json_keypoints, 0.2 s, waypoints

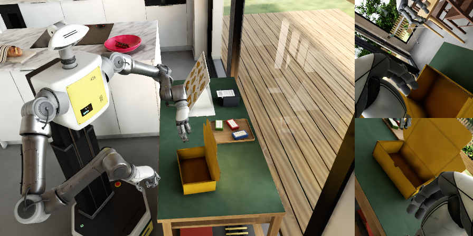R 528 -170 988, 0 0 -100, 50 86 0, 35, tips 14 25 134, 25 76 136, 6 76 135, -11 43 71. L 533 198 987, 41 -10 -91, -31 92 -25, 64, tips 12 -11 134, 26 -91 136, 7 -91 135, -11 -44 71. Base. Camera 1064 -772 1967, -40 68 -61, 88 48 -5
{"right": {"points": [528.1, -170.5, 1108.4, 514.3, -194.1, 988.4, 542.1, -146.4, 988.5], "thumb": [14.4, 25.0, 133.9], "index": [25.3, 76.4, 135.6], "middle": [6.4, 76.4, 135.4], "ring": [-10.6, 43.5, 71.4]}, "left": {"points": [484.4, 210.2, 1096.1, 520.0, 236.1, 976.9, 546.3, 159.3, 997.5], "thumb": [12.1, -11.1, 134.4], "index": [25.7, -91.0, 135.5], "middle": [6.7, -91.1, 135.3], "ring": [-11.0, -43.7, 70.9]}, "base": [0.0, 0.0, 0.000]}

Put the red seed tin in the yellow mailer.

{"right": {"points": [528.1, -170.4, 1108.4, 514.2, -194.2, 988.4, 542.2, -146.2, 988.4], "thumb": [14.8, 25.0, 133.4], "index": [25.3, 77.3, 135.7], "ring": [-10.6, 43.3, 70.8]}, "left": {"points": [462.6, 229.0, 1104.2, 490.1, 257.7, 983.2, 530.0, 185.6, 1005.2], "thumb": [12.4, -10.1, 134.4], "index": [25.7, -91.8, 135.5], "middle": [6.7, -92.0, 135.3], "ring": [-11.0, -43.6, 71.0]}, "base": [0.1, 0.0, 0.001]}
